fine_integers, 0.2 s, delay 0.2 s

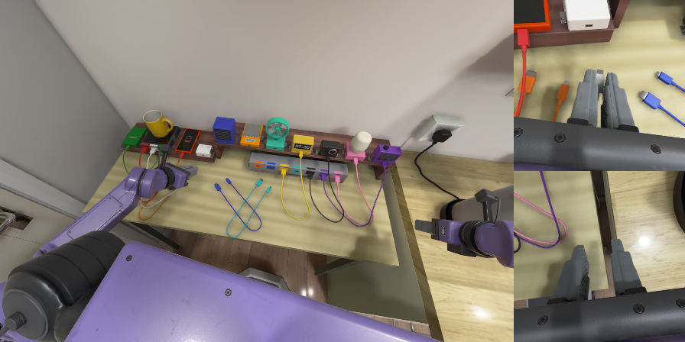R 401 -389 147, 44 6 -90, 12 -99 0, 28. L 426 359 75, 70 -13 -70, -18 -98 0, 11. Base. Head 16 57. Camera 117 19 679, 52 15 -84, 28 -96 0
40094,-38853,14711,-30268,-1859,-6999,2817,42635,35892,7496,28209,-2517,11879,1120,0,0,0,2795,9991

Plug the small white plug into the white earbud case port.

40109,-38851,14694,-30264,-1861,-6998,2817,45601,35714,6862,29196,1204,12327,566,-2,0,2,2793,9991
